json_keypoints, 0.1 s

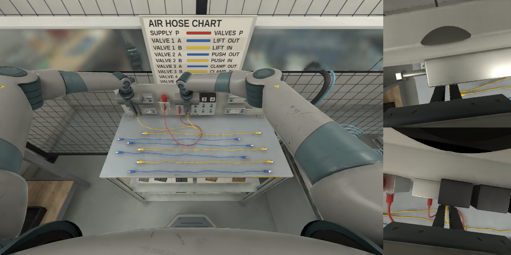R 731 24 81, 14 -1 -99, 0 -100 1, 11. L 734 331 78, 12 1 -99, 0 -100 -1, 11. Base. Head 0 53. Camera 132 2 736, 60 0 -80, 0 -100 0
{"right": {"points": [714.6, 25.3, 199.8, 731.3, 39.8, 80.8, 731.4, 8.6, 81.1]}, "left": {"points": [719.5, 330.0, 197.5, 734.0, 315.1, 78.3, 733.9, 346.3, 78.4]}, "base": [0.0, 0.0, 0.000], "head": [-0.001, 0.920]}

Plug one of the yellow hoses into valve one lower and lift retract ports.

{"right": {"points": [714.7, 24.6, 198.4, 731.3, 33.5, 79.4, 731.4, 13.3, 79.6]}, "left": {"points": [718.6, 329.3, 197.5, 733.3, 319.5, 78.4, 733.3, 339.8, 78.5]}, "base": [-0.1, 0.0, 0.000]}
